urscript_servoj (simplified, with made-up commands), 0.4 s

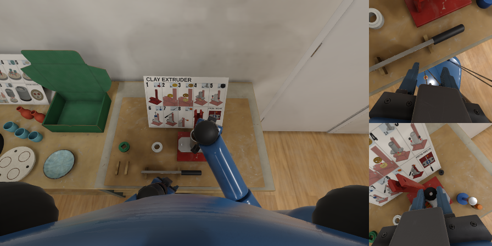R joints -31 -6 124 -26 -94 48, 450 -106 263, 53 -19 -82, -39 -92 -4, 28. L joints -51 -37 120 -8 -59 18, 236 65 106, 34 -24 -91, -58 -82 0, 50. Torso joints 833. Base. Camera 95 0 940, 48 0 -88, 1 -100 0
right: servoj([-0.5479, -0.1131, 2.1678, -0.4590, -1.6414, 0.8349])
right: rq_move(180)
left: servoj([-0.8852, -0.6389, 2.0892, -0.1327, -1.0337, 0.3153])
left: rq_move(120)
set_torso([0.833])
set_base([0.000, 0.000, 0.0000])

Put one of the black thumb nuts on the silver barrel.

right: servoj([-0.8723, 0.0947, 1.9419, -0.6265, -1.9037, 1.3283])
right: rq_move(254)
left: servoj([-0.8815, -0.6394, 2.0892, -0.1305, -1.0323, 0.3110])
set_base([0.000, 0.000, -0.0002])
